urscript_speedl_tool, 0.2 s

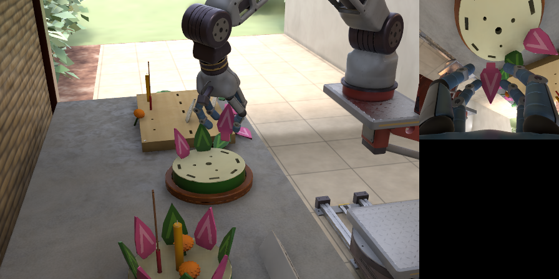R 28 418 992, 15 94 30, -92 2 39, 49, tips 18 -33 147, 18 33 147, -18 29 149, -18 -23 151. Base. Camera 1379, -1 43 90, 100 2 0

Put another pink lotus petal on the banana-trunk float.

speedl(in_tool([0.005, 0.016, 0.053, 0.14, -0.03, 0.61]), a=5)
rq_move(155)
set_thumb([0.000, 0.000, 0.000])
set_index([0.000, 0.000, 0.000])
set_middle([0.000, 0.000, 0.000])
set_ring([0.000, 0.000, 0.000])
set_base([0.000, 0.000, 0.00])
